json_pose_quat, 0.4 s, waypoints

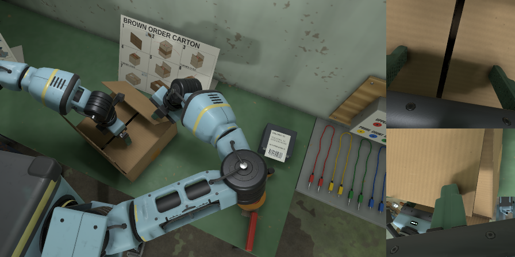R 412 -251 219, -5 53 -85, -44 -77 -46, 0. L 357 -106 130, 0 -1 -100, -48 -88 0, 110. Base. Camera 23 -460 1054, 40 8 -91, 19 -98 0
{"right": {"position": [0.412, -0.251, 0.219], "rotation": [0.262, -0.938, 0.210, 0.087], "gripper": 0.000}, "left": {"position": [0.357, -0.106, 0.130], "rotation": [0.002, 0.969, -0.249, 0.003], "gripper": 0.110}, "base": [0.000, 0.000, 0.000]}

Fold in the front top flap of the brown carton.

{"right": {"position": [0.402, -0.246, 0.162], "rotation": [0.282, -0.930, 0.191, 0.135], "gripper": 0.001}, "left": {"position": [0.359, -0.105, 0.127], "rotation": [0.000, 0.969, -0.248, 0.003]}}
